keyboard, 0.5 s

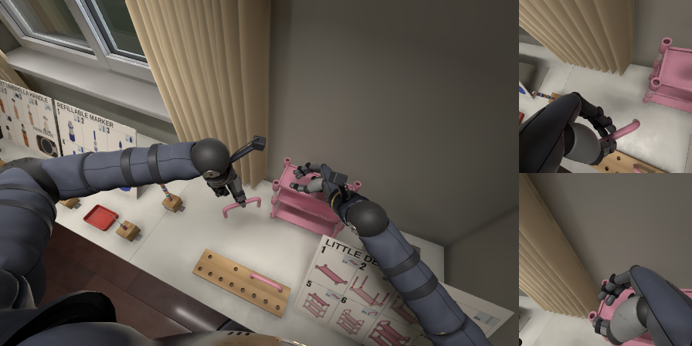R 102 522 365, -74 58 34, 42 0 91, 24, tips 15 27 124, 24 66 125, 6 66 125, -10 40 66, -21 39 59. L -49 548 316, 33 89 -31, 34 -42 -84, 6, tips 15 -35 124, 24 -55 126, 7 -56 125, -10 -43 56, -22 -42 51. Base. Camera 846, 0 80 60, 100 0 0

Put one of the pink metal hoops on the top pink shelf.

L> d50 r36 w57 q20 x6
